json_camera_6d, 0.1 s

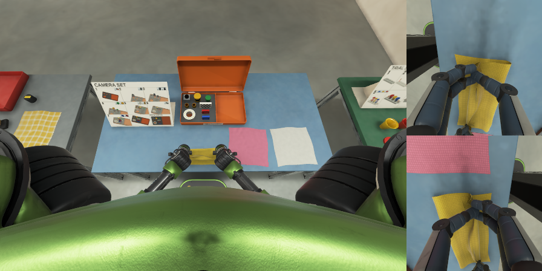R 97 141 941, 0 40 92, 2 91 -40, 0, tips 0 0 140, 12 3 144, -12 3 144. L -103 141 941, 0 40 92, -2 -92 40, 0, tips 0 3 141, 12 -5 144, -12 -2 143. Base. Head 0 69. Camera 953, 0 -36 -93
{"right": {"position": [0.097, 0.141, 0.941], "rotation": [1.000, -0.017, 0.010, 0.020, 0.915, -0.403], "gripper": 0.000, "thumb": [0.000, 0.000, 0.140], "index": [0.012, 0.003, 0.144], "middle": [-0.012, 0.003, 0.144]}, "left": {"position": [-0.103, 0.141, 0.941], "rotation": [-1.000, 0.016, -0.005, -0.017, -0.915, 0.403], "gripper": 0.000, "thumb": [0.000, 0.003, 0.141], "index": [0.012, -0.005, 0.144], "middle": [-0.012, -0.002, 0.143]}, "base": [0.000, 0.000, 0.000], "head": [0.000, 1.199]}

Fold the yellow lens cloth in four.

{"right": {"position": [0.097, 0.142, 0.943], "rotation": [1.000, -0.016, 0.010, 0.019, 0.914, -0.404], "gripper": 0.000, "thumb": [0.000, 0.013, 0.132], "index": [0.012, -0.011, 0.137], "middle": [-0.012, -0.009, 0.137]}, "left": {"position": [-0.103, 0.142, 0.943], "rotation": [-1.000, 0.016, -0.005, -0.017, -0.915, 0.403], "gripper": 0.000, "thumb": [0.000, -0.012, 0.132], "index": [0.012, 0.009, 0.137], "middle": [-0.012, 0.009, 0.137]}, "base": [0.000, 0.000, 0.000], "head": [0.000, 1.197]}
